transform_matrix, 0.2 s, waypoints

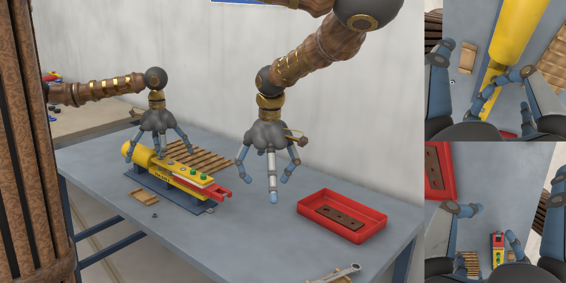R 488 -316 201, 0 0 -100, -71 70 0, 79, tips 0 -50 179, 144 0 160, 0 49 179, -144 0 160. L 471 154 129, 0 0 -100, 42 91 0, 11, tips 0 15 162, 116 0 177, 0 -15 163, -117 0 177. Base. Camera -339 -927 735, 65 65 -38, 71 -71 0
right matrix: -0.704 -0.710 0.004 0.488 -0.710 0.704 0.004 -0.316 -0.005 0.000 -1.000 0.201; gripper: 0.079; thumb: 0.000 -0.050 0.179; index: 0.144 0.000 0.160; middle: 0.000 0.049 0.179; ring: -0.144 0.000 0.160
left matrix: -0.906 0.423 -0.003 0.471 0.423 0.906 0.001 0.154 0.003 0.000 -1.000 0.129; gripper: 0.011; thumb: 0.000 0.015 0.162; index: 0.116 0.000 0.177; middle: 0.000 -0.015 0.163; ring: -0.117 0.000 0.177
base: 0.000 0.000 0.000

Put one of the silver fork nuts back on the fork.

right matrix: -0.704 -0.710 0.004 0.488 -0.710 0.704 0.003 -0.316 -0.005 0.000 -1.000 0.201; gripper: 0.080; index: 0.147 0.000 0.156; middle: 0.000 0.050 0.179; ring: -0.146 0.000 0.157
left matrix: -0.870 0.493 0.005 0.471 0.493 0.870 0.000 0.154 -0.004 0.002 -1.000 0.127; gripper: 0.000; thumb: 0.000 0.012 0.159; middle: 0.000 -0.010 0.159; ring: -0.116 0.000 0.177
